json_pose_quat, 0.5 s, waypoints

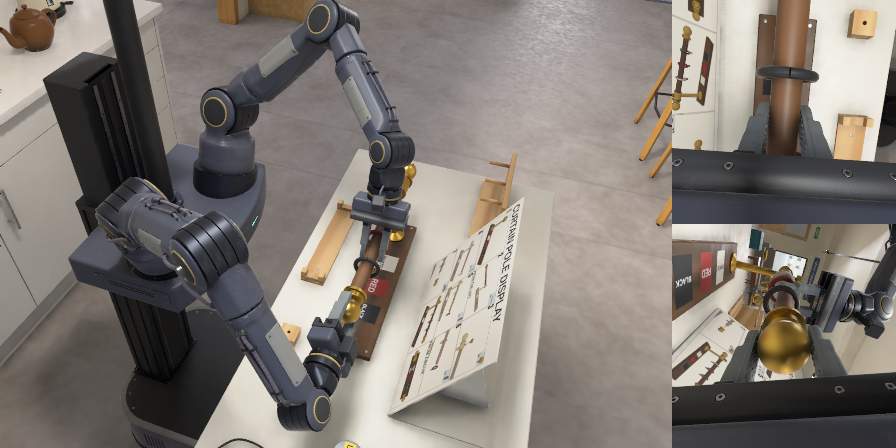R 500 -193 160, 2 100 2, -33 -1 95, 46. L 501 -40 162, 0 -35 -94, -100 0 0, 27. Base. Camera 679 -859 1022, -22 70 -68, 94 33 3
{"right": {"position": [0.500, -0.193, 0.160], "rotation": [0.124, -0.110, 0.692, 0.703], "gripper": 0.046}, "left": {"position": [0.501, -0.040, 0.162], "rotation": [0.125, 0.696, -0.696, 0.124], "gripper": 0.027}, "base": [0.000, 0.000, 0.000]}

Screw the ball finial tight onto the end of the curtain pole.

{"right": {"position": [0.500, -0.192, 0.160], "rotation": [-0.194, 0.198, 0.674, 0.685], "gripper": 0.041}, "left": {"rotation": [0.126, 0.695, -0.697, 0.125], "gripper": 0.000}}
